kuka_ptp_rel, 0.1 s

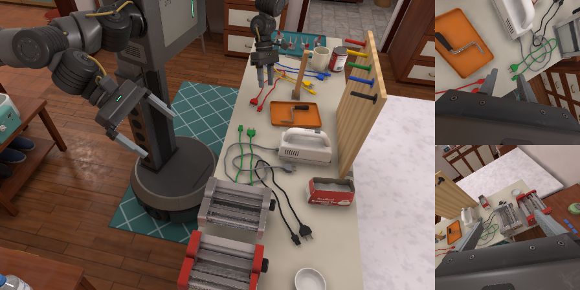R joints 65 114 -47 135 -45 1 -56, 407 -505 402, 80 13 -58, 7 -99 -12, 110. L joints 91 26 -93 129 -69 -25 -10, 461 66 192, 32 -36 -87, -37 -90 24, 42. Torso joints 744. Camera 759 -852 888, -33 58 -74, 87 49 0

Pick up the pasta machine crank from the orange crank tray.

R: PTP_REL {A1 0.14, A2 0.00, A3 -0.73, A4 0.09, A5 0.39, A6 -0.36, A7 -0.29}
L: PTP_REL {A1 0.52, A2 -0.21, A3 -3.79, A4 -3.01, A5 0.63, A6 -0.28, A7 4.28}
SET_torso({t1 2.6})
